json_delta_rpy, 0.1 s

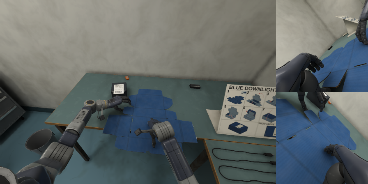R 463 -33 13, -5 -1 -100, 98 18 -5, 96, tips 15 -23 117, 21 116 118, 4 117 118, -12 117 116, -28 114 95. L 641 154 36, 34 -53 -78, -41 66 -63, 57, tips 14 -11 124, 21 -83 125, 4 -83 125, -12 -84 122, -27 -82 111. Base. Camera 115 10 646, 75 8 -66, 11 -99 0

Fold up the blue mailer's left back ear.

{"left": {"position": {"x": -0.1, "y": -0.8, "z": -0.9}, "grip": 0.62}}
